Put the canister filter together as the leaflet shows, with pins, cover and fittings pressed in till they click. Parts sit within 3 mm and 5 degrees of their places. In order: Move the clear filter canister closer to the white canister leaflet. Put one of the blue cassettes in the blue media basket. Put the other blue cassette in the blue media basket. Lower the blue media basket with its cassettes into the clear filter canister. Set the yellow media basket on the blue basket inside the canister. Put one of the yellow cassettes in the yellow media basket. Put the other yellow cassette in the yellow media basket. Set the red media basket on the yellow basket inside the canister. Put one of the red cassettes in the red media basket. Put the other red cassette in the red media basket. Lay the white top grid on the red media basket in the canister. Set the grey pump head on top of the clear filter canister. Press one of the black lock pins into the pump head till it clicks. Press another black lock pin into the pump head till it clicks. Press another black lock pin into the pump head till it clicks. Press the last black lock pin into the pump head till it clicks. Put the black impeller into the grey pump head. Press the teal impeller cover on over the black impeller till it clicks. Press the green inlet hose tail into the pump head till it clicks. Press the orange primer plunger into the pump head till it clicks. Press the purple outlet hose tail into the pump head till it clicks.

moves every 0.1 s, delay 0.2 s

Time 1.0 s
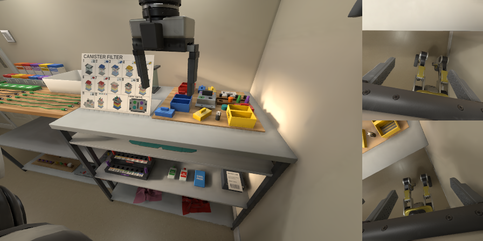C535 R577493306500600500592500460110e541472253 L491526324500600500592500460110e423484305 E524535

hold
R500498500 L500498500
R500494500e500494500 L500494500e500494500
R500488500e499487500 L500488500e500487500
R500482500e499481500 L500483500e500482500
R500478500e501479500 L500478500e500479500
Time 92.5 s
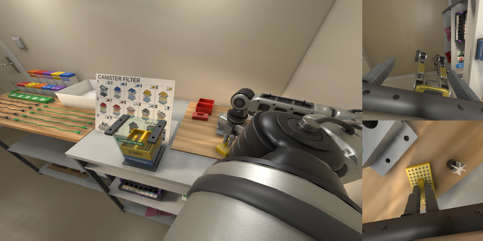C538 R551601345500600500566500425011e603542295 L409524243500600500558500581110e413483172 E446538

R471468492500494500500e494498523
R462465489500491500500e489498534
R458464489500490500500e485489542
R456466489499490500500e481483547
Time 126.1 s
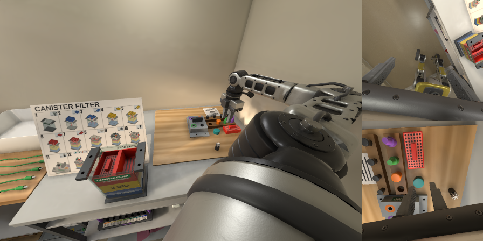C538 R565600384499600500527500404030e594539319 L409525243500600500558500581110e413483172 E446538

R520519511501505500500
R509513506501503499500
R503506502
R501502500500500500500
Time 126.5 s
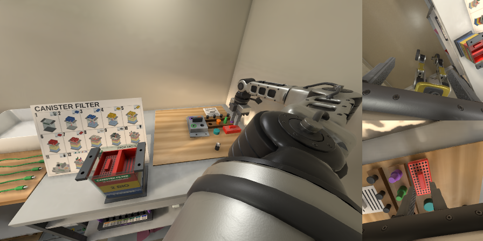C538 R575609389500600500517500402030e592539321 L409525243500600500558500581110e413483172 E446538

R500500500
hold
hold
hold
R500503500
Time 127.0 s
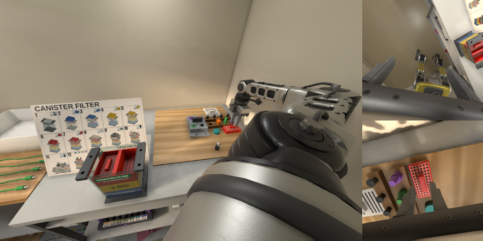C538 R576610389500600500517500402030e592539321 L409525243500600500558500581110e413483172 E446538

R500507500
R500511500
R500513499
R500512500
R500508500500500500470e499506500
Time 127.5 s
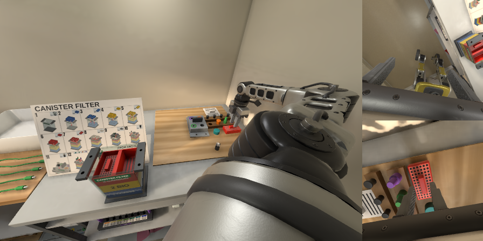C538 R576613389500600500517500402030e592540322 L409525243500600500558500581110e413483172 E446538

Re500504499
R500501500
hold
R500499500
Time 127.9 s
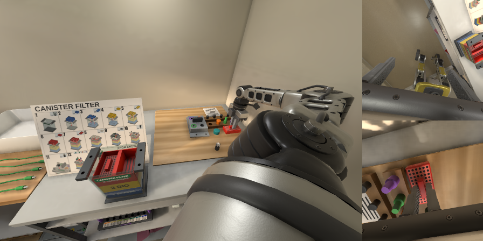C538 R576616389500600500517500402011e591541322 L409525243500600500558500581110e413483172 E446538

R500494500
R498486499
R491474497500497500500
R483465493500493500500
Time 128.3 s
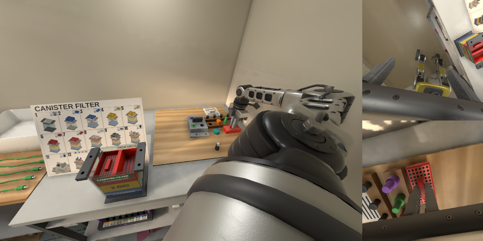C538 R576614389500600500517500402011e592540321 L409525243500600500558500581110e413483172 E446538

R471462488500489500500
R460463485500484500500
R453467482499482500500e498500503
R450471480499482500500
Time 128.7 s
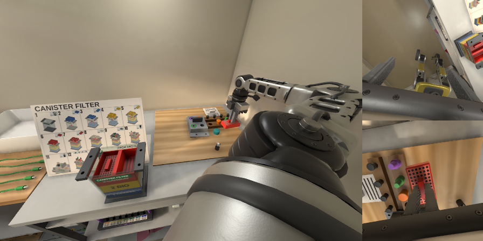C538 R566599385500600501530501405011e594538319 L409525243500600500558500581110e413483172 E446538

R449474479500481500500
R448477478500481501500
R448479477499481501500
R448481476499482500500e484497521
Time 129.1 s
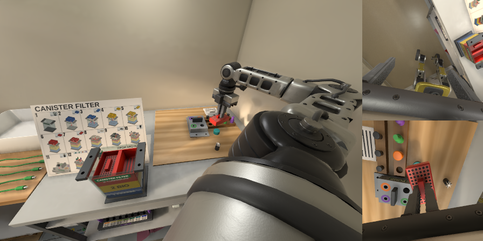C538 R544587376500600501556500417011e591537323 L409525243500600500558500581110e413483172 E446538

R448483474499482500500e480498523
R448483473500481500500
R449484472500481500500
R449487471499482501500
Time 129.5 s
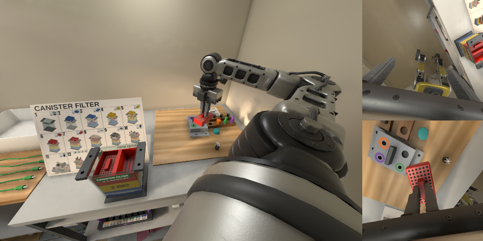C538 R521578365500600500577500436011e582535333 L409524243500600500558500581110e413483172 E446538

R449488469499482501500
R450489467500481500500
R452490466500481500500
R453492465499482501500
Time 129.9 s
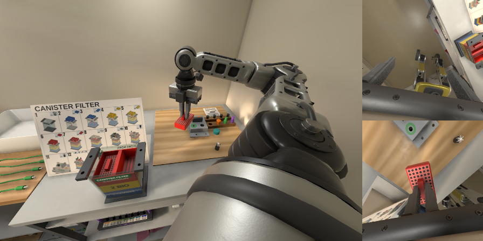C538 R498572352500600500592500461011e566530345 L409525243500600500558500581110e413483172 E446538

R453494463499482501500e451487516
R454495461500482500500e445484512
R455496460500482500500e444487508
R457499460500482501500e445490503
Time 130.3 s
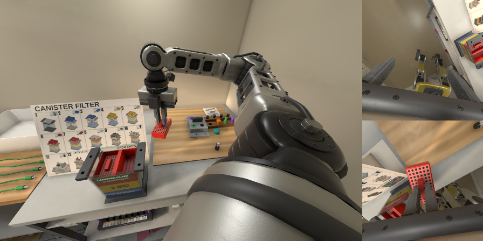C538 R477569335500600500599500488011e543525352 L409525243500600500558500581110e413483172 E446538

R462502463500485501500e450492499
R468504468500489500500
R479507477499494500500
R489507487499497501500
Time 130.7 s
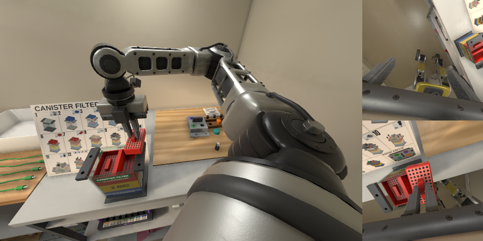C538 R460569318500600500599499513011e520521352 L409524243500600500558500581110e413483172 E446538

R496504496
R499501499
hold
hold
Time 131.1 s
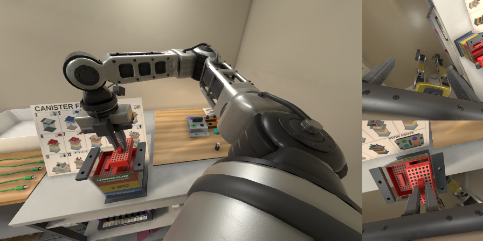C538 R455571313500600499598500517011e516522351 L409524243500600500558500581110e413483172 E446538

R500502501
R500504501
R500508501
R501512500
R501517500501500500500
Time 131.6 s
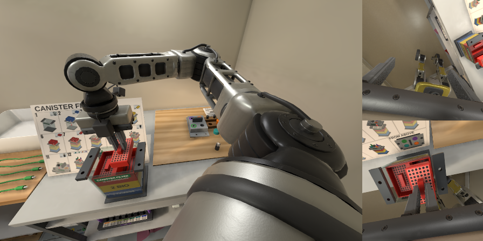C538 R455572314500600499598500517011e516523352 L409525243500600500558500581110e413483172 E446538

R500522500
R499528500
R500532500
R500526500
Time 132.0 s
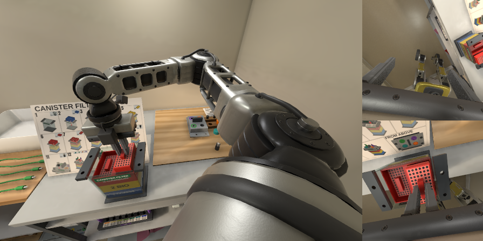C538 R455581314500600500598500517011e516527352 L409525243500600500558500581110e413483172 E446538

R500516500
R500506500
hold
R500500500
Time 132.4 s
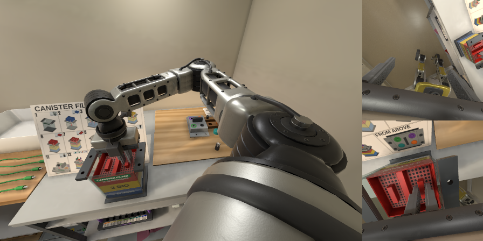C538 R455591314500600500598500517011e516531352 L409525243500600500558500581110e413483172 E446538

hold
R500500500500500500512
hold
hold
hold
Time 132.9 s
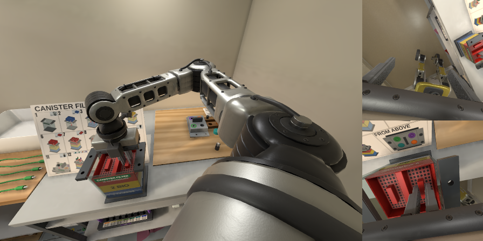C538 R455591314500600500598500517023e516531352 L409525243500600500558500581110e413483172 E446538

R500499500
R500494500e499493499
R500486500
R500476500
R502468503
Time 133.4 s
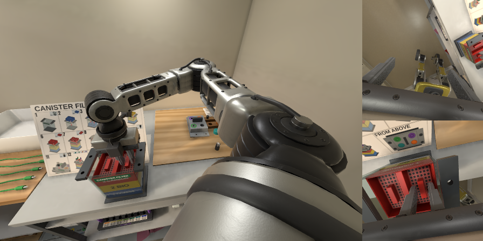C538 R455588314500600500599500517023e516528352 L409524243500600500558500581110e413483172 E446538

R511467513501500500500
R521469524502500500535
R530476535503500500500
R535483542504500500500
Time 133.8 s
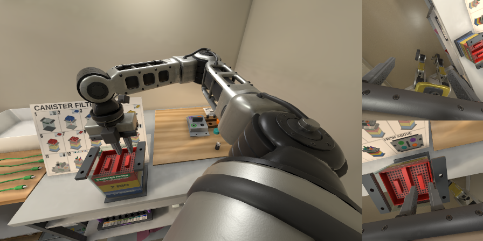C538 R458575318500600501599500517023e524523353 L409524243500600500558500581110e413483173 E446538

R538491546504501500500e553503498
R539497547505501500500e552505494
R539502547506500501500
R538506547505500501500
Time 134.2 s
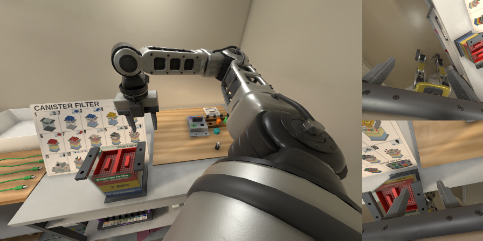C538 R474569336499600507599500516058e546525352 L409525243500600500558500581110e413483172 E446538

R538509547505501500500
R538511547505501500500
R538513546505500500500
R537514546506500501500
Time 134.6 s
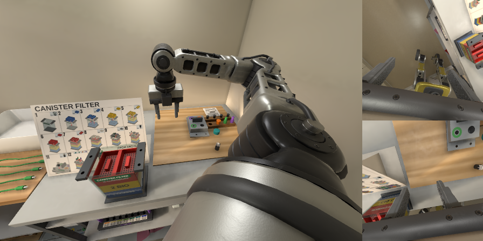C538 R491572357497599514599500516058e565530345 L409525243500600500558500581110e413483172 E446538

R537516546506500501500
R537517545505501500500
R536518545505501500500e515505487
R535518545506500501500e512505489
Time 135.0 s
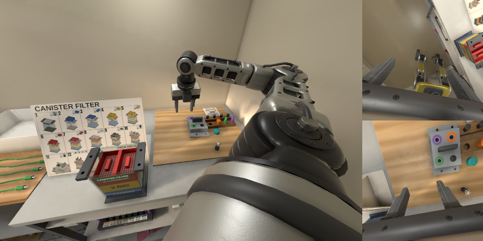C538 R508579378496598522599500516058e577533338 L409525243500600500558500581110e413483172 E446538

R536519545506500501500e508504491
R536520545505500501500e504501496
R535521544505501501500e501500499
R535522544505501500500e497501501
